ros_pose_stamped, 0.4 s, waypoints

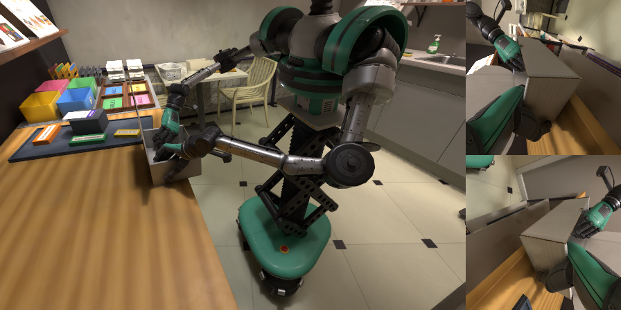R 571 -139 843, 69 -8 -72, -13 96 -24, 4, tips 15 38 123, 17 57 124, 5 56 124, -12 52 120, -28 58 109. L 568 84 849, 66 7 -75, -9 100 1, 22, tips 15 -30 123, 21 -69 124, 4 -66 124, -12 -66 122, -27 -68 109. Base. Camera 543 657 1291, -27 -78 -57, -94 33 0
right_pose: {position: {x: 0.5715, y: -0.1394, z: 0.8433}, orientation: {x: -0.105, y: 0.921, z: -0.086, w: 0.365}}
right_gripper: {position: 0.0036}
right_thumb: {thumb_x: 0.0149, thumb_y: 0.0381, thumb_z: 0.1230}
right_index: {index_x: 0.0173, index_y: 0.0573, index_z: 0.1236}
right_middle: {middle_x: 0.0049, middle_y: 0.0561, middle_z: 0.1239}
right_ring: {ring_x: -0.0123, ring_y: 0.0516, ring_z: 0.1196}
right_little: {little_x: -0.0277, little_y: 0.0577, little_z: 0.1090}
left_pose: {position: {x: 0.5677, y: 0.0842, z: 0.8487}, orientation: {x: -0.040, y: 0.934, z: 0.020, w: 0.354}}
left_gripper: {position: 0.0223}
left_thumb: {thumb_x: 0.0146, thumb_y: -0.0304, thumb_z: 0.1233}
left_index: {index_x: 0.0209, index_y: -0.0691, index_z: 0.1244}
left_middle: {middle_x: 0.0038, middle_y: -0.0664, middle_z: 0.1244}
left_ring: {ring_x: -0.0122, ring_y: -0.0665, ring_z: 0.1219}
left_little: {little_x: -0.0272, little_y: -0.0685, little_z: 0.1092}
base: {forward: 0.0000, left: 0.0000, turn_left: 0.000}

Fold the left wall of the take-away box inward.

right_pose: {position: {x: 0.5730, y: -0.1387, z: 0.8411}, orientation: {x: -0.106, y: 0.920, z: -0.085, w: 0.369}}
right_gripper: {position: 0.0000}
right_thumb: {thumb_x: 0.0119, thumb_y: 0.0683, thumb_z: 0.1071}
right_index: {index_x: 0.0199, index_y: 0.0405, index_z: 0.1161}
right_middle: {middle_x: 0.0053, middle_y: 0.0525, middle_z: 0.1222}
right_ring: {ring_x: -0.0111, ring_y: 0.0473, ring_z: 0.1180}
right_little: {little_x: -0.0276, little_y: 0.0586, little_z: 0.1091}
left_pose: {position: {x: 0.5680, y: 0.0831, z: 0.8482}, orientation: {x: -0.039, y: 0.935, z: 0.017, w: 0.353}}
left_gripper: {position: 0.0019}
left_thumb: {thumb_x: 0.0195, thumb_y: -0.0645, thumb_z: 0.1084}
left_index: {index_x: 0.0207, index_y: -0.0518, index_z: 0.1194}
left_middle: {middle_x: 0.0047, middle_y: -0.0571, middle_z: 0.1205}
left_ring: {ring_x: -0.0122, ring_y: -0.0644, ring_z: 0.1219}
left_little: {little_x: -0.0272, little_y: -0.0661, little_z: 0.1092}
base: {forward: -0.0002, left: -0.0001, turn_left: -0.001}
